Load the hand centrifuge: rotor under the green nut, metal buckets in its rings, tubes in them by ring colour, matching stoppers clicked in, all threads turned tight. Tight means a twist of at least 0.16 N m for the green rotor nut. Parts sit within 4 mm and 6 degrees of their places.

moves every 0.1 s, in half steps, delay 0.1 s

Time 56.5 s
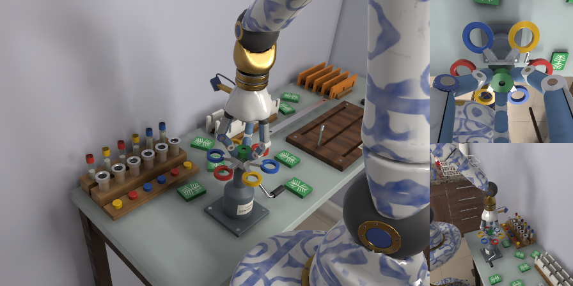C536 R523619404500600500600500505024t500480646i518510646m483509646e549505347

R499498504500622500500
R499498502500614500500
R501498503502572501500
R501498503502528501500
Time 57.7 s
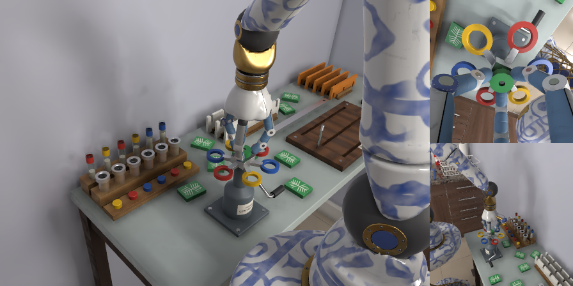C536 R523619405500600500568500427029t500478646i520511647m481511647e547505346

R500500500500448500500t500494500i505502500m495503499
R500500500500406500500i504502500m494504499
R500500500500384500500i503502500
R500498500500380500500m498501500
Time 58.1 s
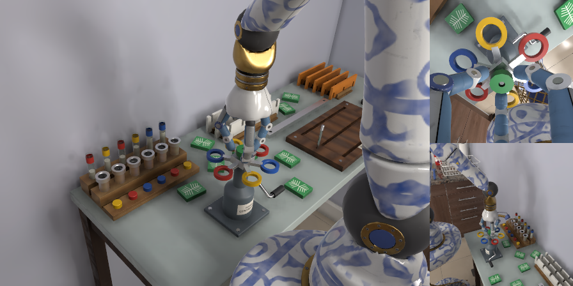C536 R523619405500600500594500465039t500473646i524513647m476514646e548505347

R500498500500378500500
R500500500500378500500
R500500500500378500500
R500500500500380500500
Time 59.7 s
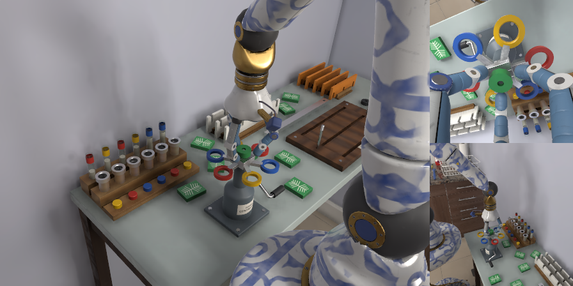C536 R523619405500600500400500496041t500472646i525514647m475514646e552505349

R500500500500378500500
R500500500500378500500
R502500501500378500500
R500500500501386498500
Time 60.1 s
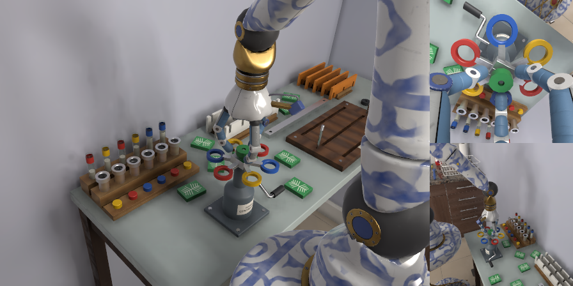C536 R523619405500600500449500414041t500472646i525514647m475514646e553505349

R500500500500428500500
R500498500500472500500
hold
R500500500
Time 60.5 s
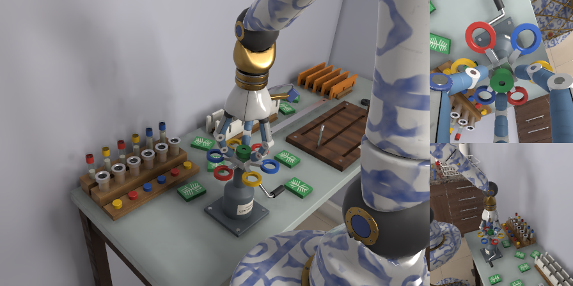C536 R523619405500600500479500402041t500472646i525514647m475514646e553505349

Rt500501500i498499500m502499500
R500500500500502500500t500504500i496498500m504498500
Ri496498500
R500500500500502500500t500504500i496498500m504498500
R500500500500504500500t500504501i496498500m504498501
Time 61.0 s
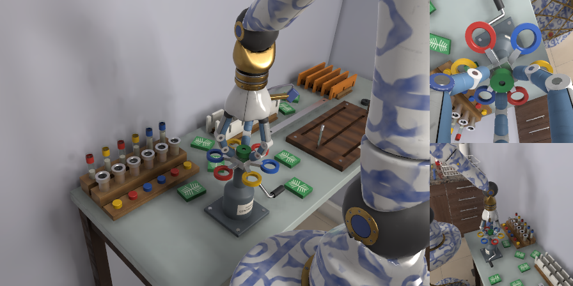C536 R523619405500600500478500402035t500475646i522512647m478513646e553505349

Ri496498500
R500500500500502500500i499500500m504498500
R500500500500502500500t500499500m505497500
R500500500500510500500t500502499i498499499m502499499
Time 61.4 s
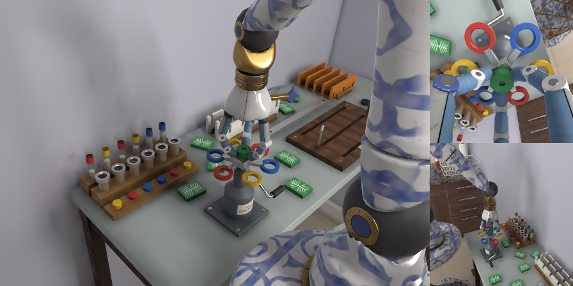C536 R523619405500600500476500403029t500478647i520511647m481511647e553505349

R500500500500548500500t500511495i487493494m511494494
R500500500500590500500t500517492i479488489m518489489
R500500500500612500500t500518492i477488488m520487488
R500498500500616500500t500519491i476488486m522486486
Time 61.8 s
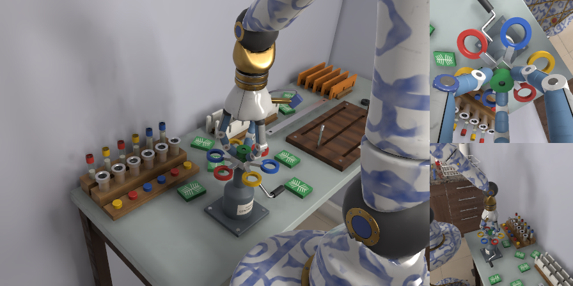C536 R523619405500600500445500416026t500479646i519510646m483510646e553505349

R500498500500616500500t500521490i473488484m524485484
R500498500502616501500t500522489i472487483m525484483
R498498499502616501500
R498498499500616500500
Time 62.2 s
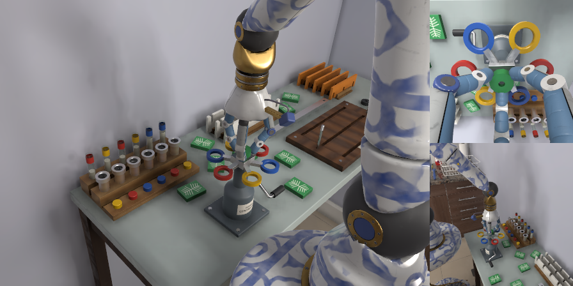C536 R524619405500600500401500485024t500480646i519509646m484510646e552505349

R498498499499616502500
R498498499501616503500
R498498499502616501500
R497498501500616500500
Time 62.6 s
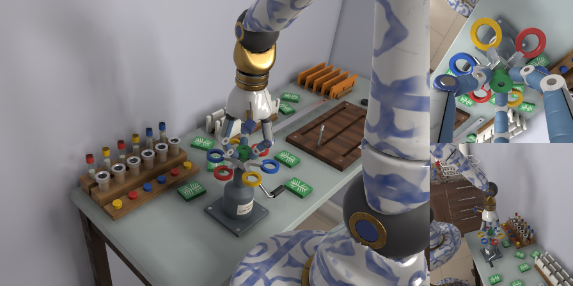C536 R524619405500600500423500564024t500480646i518509646m483510646e552505348

R497498501500616500500
R499498502500616500500i473488484
R500498500502616501500
R500498500502612501500
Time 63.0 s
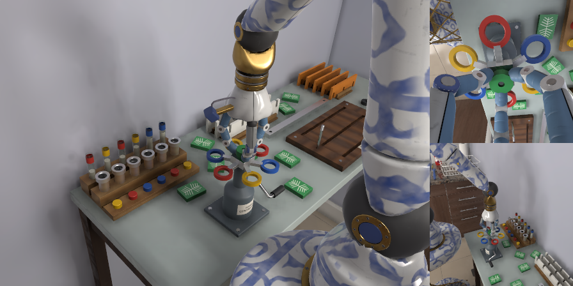C536 R523619405500600500496500600024t500480646i518509646m483510646e551505348

R499498502501590503500
R499498502499566502500
R499496502500554500500
R499498502500552500500m525482482
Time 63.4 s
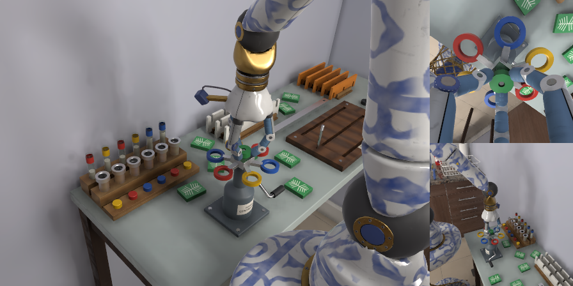C536 R523619405499600500559501581024t500480646i518509646m483510646e550505348

R500498500500552500500i472490483
R500496500500550500500
R499498502500540500500t500520490i470492483m523479482
R499498502502526501500
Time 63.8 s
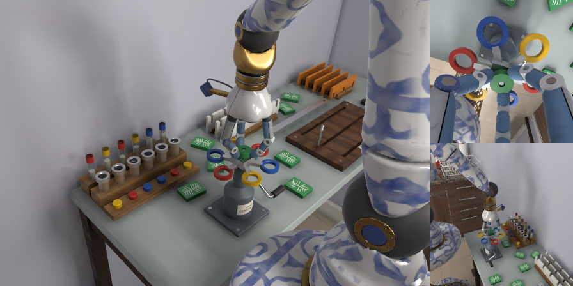C536 R523619405500600499584501554024t500481646i519507646m485513646e550505348

R500496500502520501500i469495483m522477482
R500500500500498500500
Ri468496483m521476482
hold
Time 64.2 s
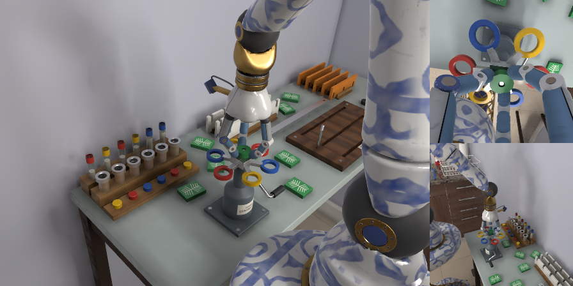C536 R523619405500600500589501546024t500481646i519507646m484513646e550505348

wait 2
Rt500516493i474495487m520481486
Rt500506497i490498496m507492496
Rt500499500i500501500m499500500
Rt500499500i501501500m499500500
Rt500499500i501501500m499500500
Rt500498500i501502500m498500500
Rt500495500i503504500m495502500
Rt500491500i506507500m491503500
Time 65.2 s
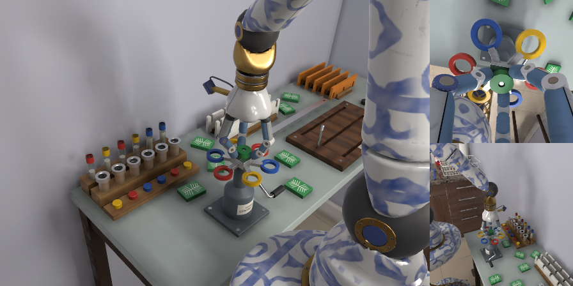C536 R523619405500600500589501546029t500478646i521508647m482514647e550505348

Rt500493500i505506500m493501500
Ri503504500
R500498500
R500482500
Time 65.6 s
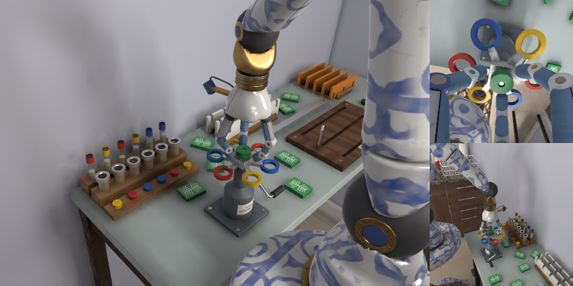C536 R523619405500600500589501546044t500470646i526514647m474516647e550505348

R499462502
R493440502500494500500
R480428503500484500500
R449446505500462500500
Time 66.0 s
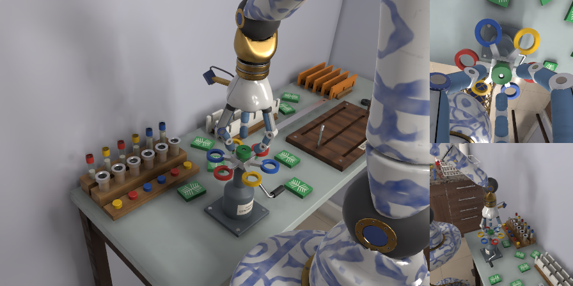C536 R522610405499600500587501549045t500470646i526515647m474515647e555503343

R418480508498438499500
R400512510498426499500
R400532510500426500500
R403542509502426501500
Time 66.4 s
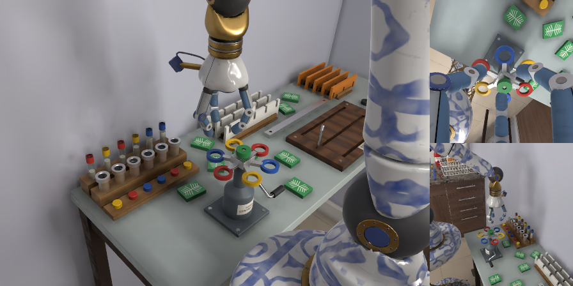C536 R508606406500600499563501577045t500470646i526515647m474515647e548505347

R400544510502426501500
R400544510499426502500
R400544510499426502500
R402544511499424502500
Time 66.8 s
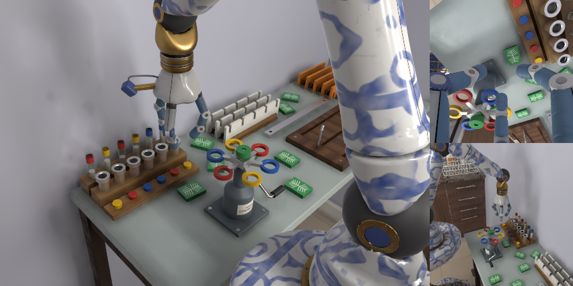C536 R485616408501600499508501600045t500470646i526515647m474515647e530513358

R400544510501424503500
R400544510501426503500
R403544509501428503500
R411542510502432501500
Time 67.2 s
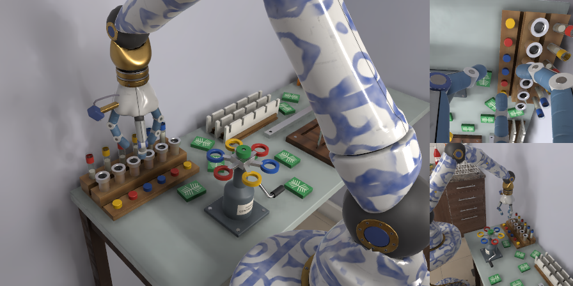C536 R466624409501600499461501592045t500470646i526515647m474515647e520521364

R422536509502440501500
R442526506499456502500
R464516504499472502500
R482508504501484503500
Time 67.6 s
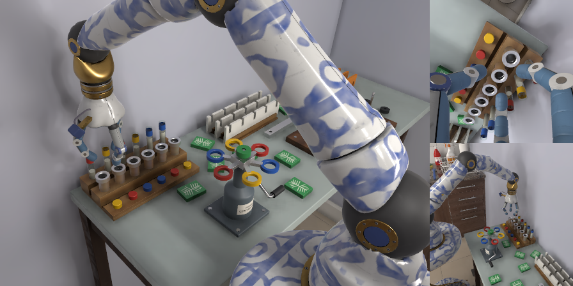C536 R450631411501600499427501568045t500470646i526515647m474515647e511533370

R489504502501492503500
hold
hold
hold
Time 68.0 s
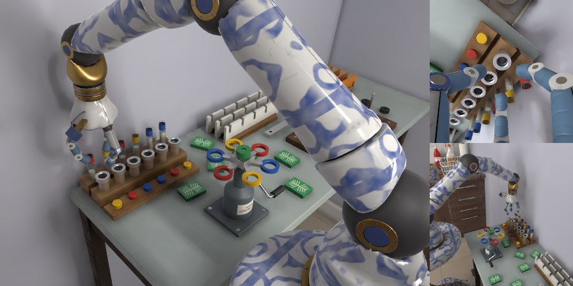C536 R447633411500600500422500562045t500470646i526515647m474515647e509535371

R499516497t500502500i498499500m502499500
R498534493t500503499i496498498m505497498
R498546493t500510497i487493495m513492495
R500546496t500502500i496498499m504498499
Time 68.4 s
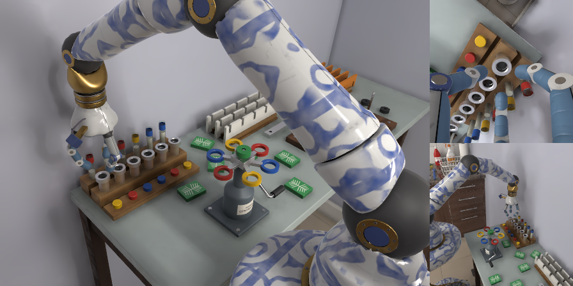C536 R447637410500600500422500562039t500472646i524514646m477514646e508536372

R501542498t500508498i490494497m510494496
R500532500t500495502i506503503m493504503
R500518500
Ri509506504m491506503
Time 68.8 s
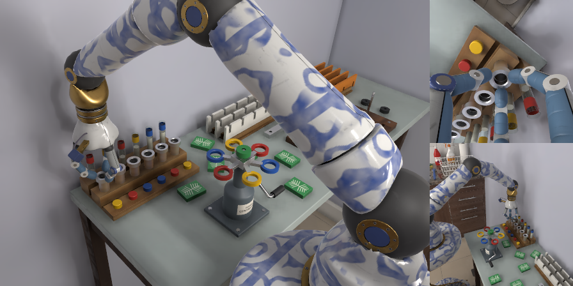C536 R447645410500600500422500562029t500476645i519510644m481511645e506540373

Ri505503502m496503501
Ri501501500m499501500
hold
hold
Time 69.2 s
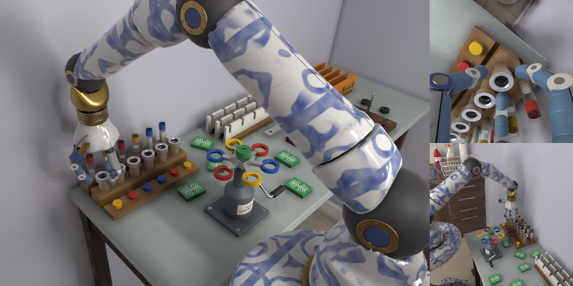C536 R447645410500600500422500562041t500472647i525514647m475515647e506540373

hold
hold
Rt500503500i498498500m503498500
Rt500505500i496498500m504497500
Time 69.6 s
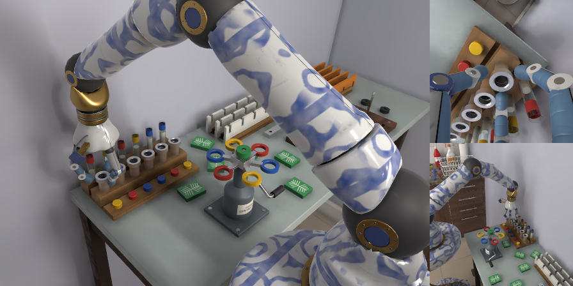C536 R447645410500600500422500562040t500472647i524514646m476514647e506540373

Rt500505500i496498500m504497500
Rt500505500i496498500m504497500
Rt500505500i496498500m504498500
Rt500505500i496497500m504498500
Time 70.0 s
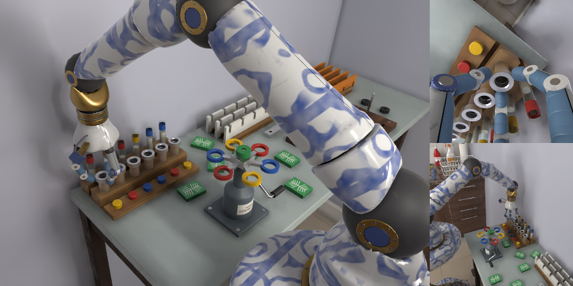C536 R447645410500600500422500562030t500478647i520512647m480511647e506540373

Rt500501500i499499500m501500500
Rt500505498i494496497m506496497
Rt500509496i489493494m511493494
Rt500512494i486491492m514492492
R500496500m513493493
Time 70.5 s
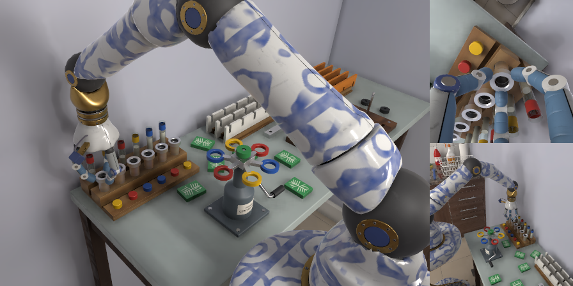C536 R447645410500600500422500562027t500479647i519511647m482510646e506540373

R500478500m513493494
R500454500
R504430500m512493494
R511412498
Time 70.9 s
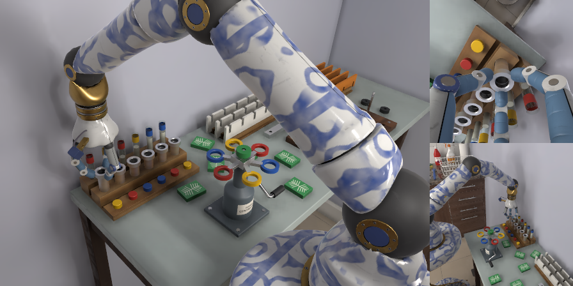C536 R447641410500600500422500562026t500480646i518511646m482510646e507538372

R531406497
R553410494501502498500
R577426493
R593444490498504499500
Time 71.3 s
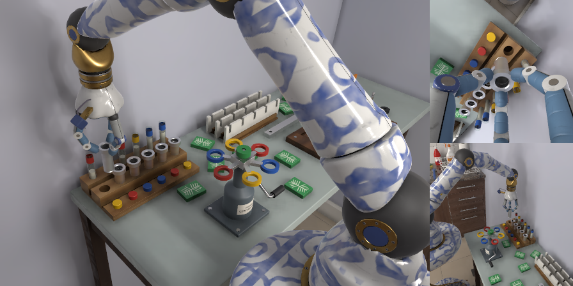C536 R453622409500600500422499563026t500480646i518511646m482510646e515527368

R602458489498504499500
R605464488499504497500
R607464487499504497500
R607464488
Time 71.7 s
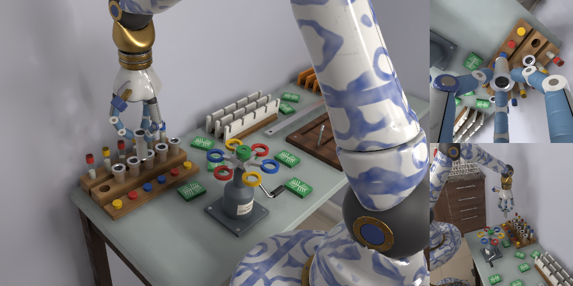C536 R473612407499600500423499564026t500480646i518511646m482510646e531514361

R607464488498504499500
R607464488499504497500
R607464488499504497500
R607466488499504497500
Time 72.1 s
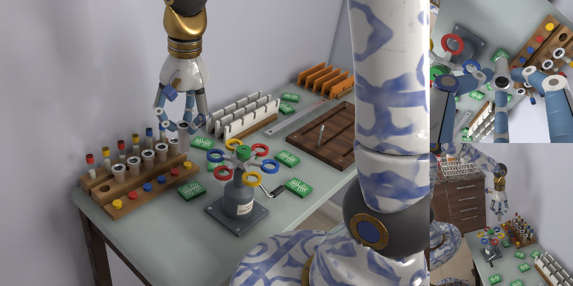C536 R498604405499600500425499566026t500480646i518511646m482510646e549505348

R607466488499504497500
R607466488501504498500
R607468488501504498500
R604478490499504497500
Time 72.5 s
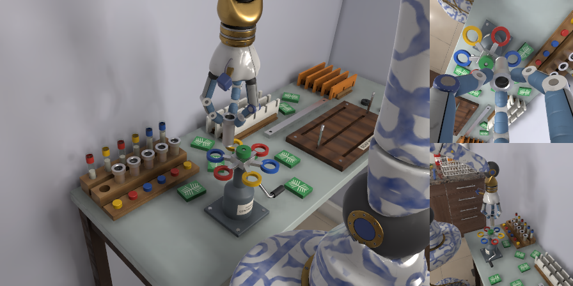C536 R518597403499600501427499568026t500480646i518511646m482510646e559503339

R586508492i488490493
R562536493498502499500
R533544497
R513536499
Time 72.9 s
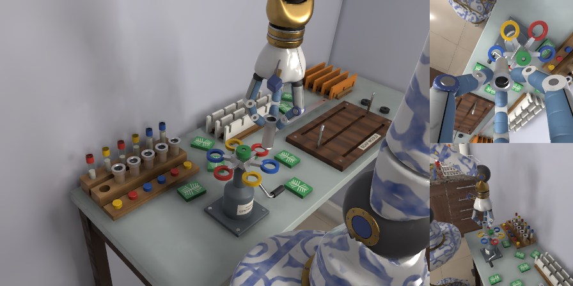C536 R536598401499600500428499570026t500480646i519511646m482510646e565502332

R503520499
R500506500
hold
hold
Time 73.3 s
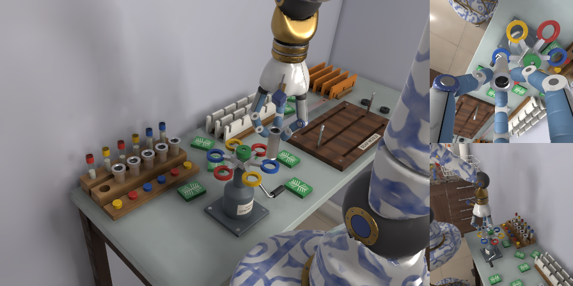C536 R538603401500600500428500570026t500480646i519511646m482510646e564502334

R500512500
R502526501
R502530501
R500526500
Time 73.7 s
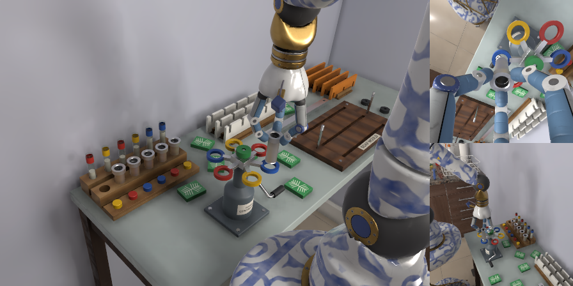C536 R538607401500600500428500570026t500480646i519511646m482510646e563502335

R500530500
R500538500
R500546500
R500548500
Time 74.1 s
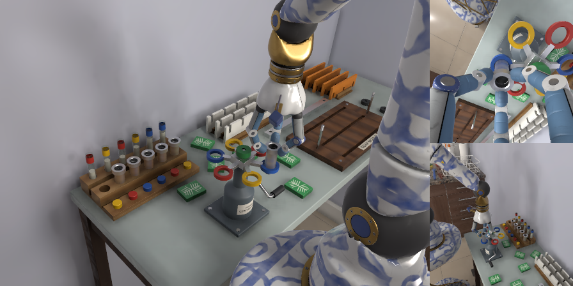C536 R538614401500600500428500570026t500480646i519511646m482510646e561503339

R500540500
R500530500
hold
R500504500
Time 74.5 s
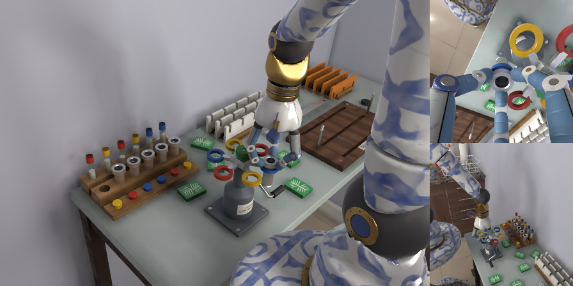C536 R538622401500600500429500570026t500480646i519511646m482510646e558503345

hold
hold
Rt500508496i490493495m509495496
Rt500503499i497498499m503498499
Rt500499500i501500500m499500500
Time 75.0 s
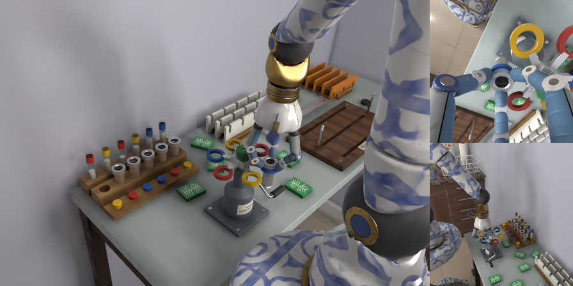C536 R538622401500600500429500570027t500479646i519511646m482510646e558503345

Rt500499500i501501500m499501500
Rt500498500i501501500m498501500
Rt500498500i502501500m498501500
Rt500496500i503502500m497502500
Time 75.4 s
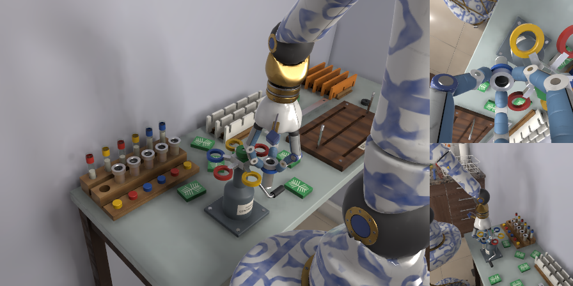C536 R538622401500600500429500570031t500477647i521512647m481511646e558504345

Rm497502500
Rt500497500i502501500m497502500
hold
R500496500
R500482500
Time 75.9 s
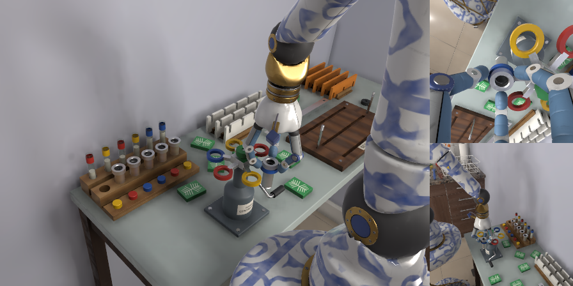C536 R538622401500600500429500570038t500473647i524514647m477513646e558503345

R499462502m499500500
R493440502
R479428505
R451436512
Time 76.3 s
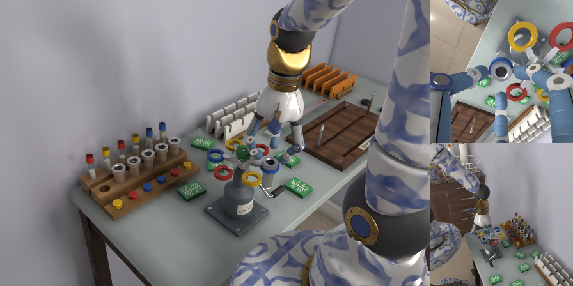C536 R537615401500600500428500570039t500472647i524514647m476514646e560503340

R424458516501498498500
R408492519500496500500
R403518519500494500500
R402534521
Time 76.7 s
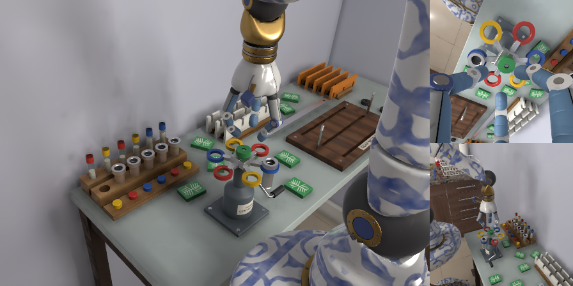C536 R523606404500600501427500569039t500472647i524514647m476514646e558503342

R402538521499496502500
R403540519499496502500
R403540519501496503500
R403540519501496503500
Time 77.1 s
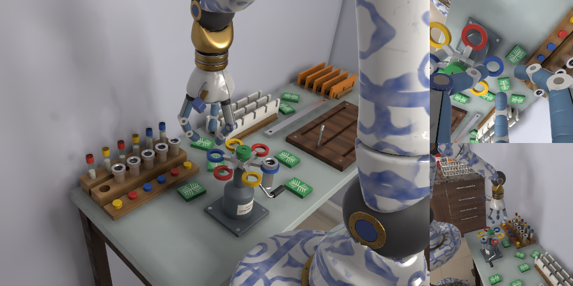C536 R503613408501600500425501567039t500472647i524514647m476514646e545507354

R403540519501496503500
R403540519
R403540519501496503500
R405540520
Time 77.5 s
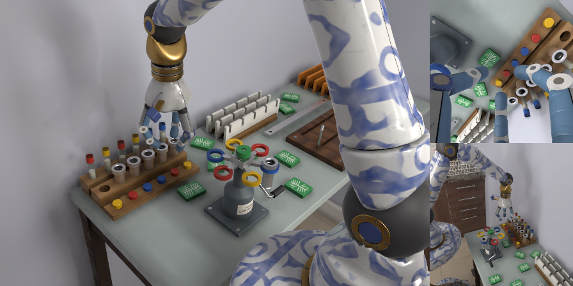C536 R480622412501600500424501565039t500472647i524514647m476514646e528518365

R407540521502496501500
R414536519502496501500
R425532517
R446522512501498503500
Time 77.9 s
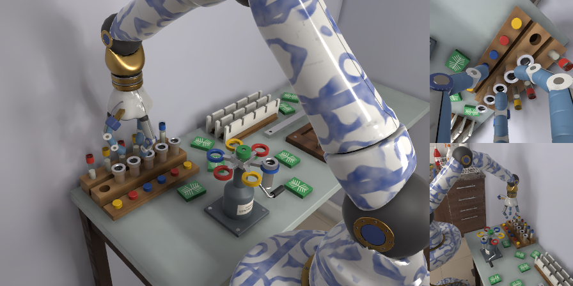C536 R463629415501600500422501563039t500472647i524514647m476514646e518527370

R467514507
R483508504
R490504503
hold
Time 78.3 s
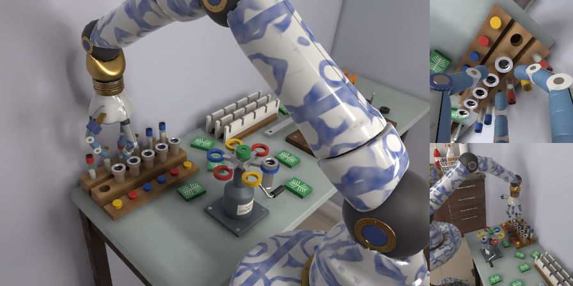C536 R455632417501600500421500562039t500472647i524514647m476514646e512533373

hold
hold
R502516501
R500532500
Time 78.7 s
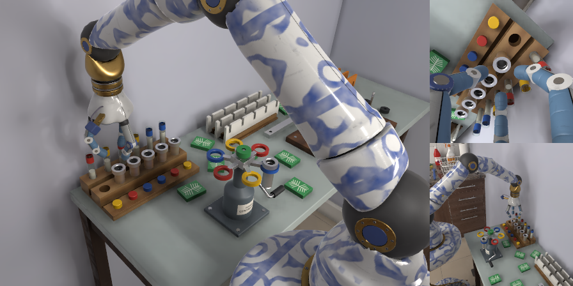C536 R454633417500600501421500562039t500472647i524514647m476514646e512533373

R499546502
R500550500
R502544501
R500532500
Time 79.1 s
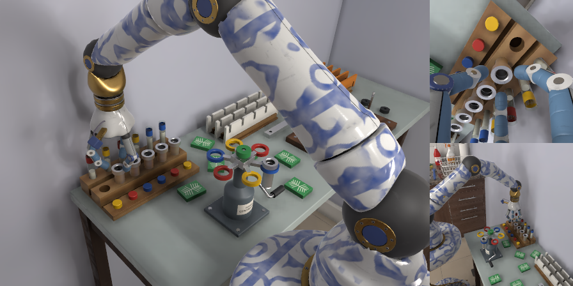C536 R454642417500600500421500562039t500472647i524514647m476514646e510537375

R500518500
R500506500
hold
hold
hold
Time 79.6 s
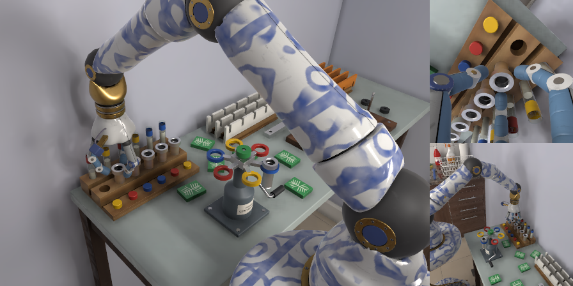C536 R454646417500600501421500562039t500472647i524514647m476514646e509539376

Rt500503500i498499500m502499500
Rt500505500i496497500m504498500
Rt500505500
Rt500505500i496497500m504498500
Rt500505500i495498500m504498500
Rt500500499i499500500
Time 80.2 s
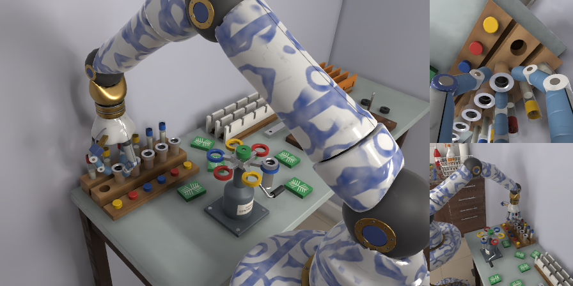C536 R454646417500600501421500562030t500478647i520511647m480511646e509539375

Rt500501499i498499499m501500500
Rt500506498i493495497m505497498
Rt500510496i488492494m510494495
Rt500512495i485491492m513492493
R500496500i486491493
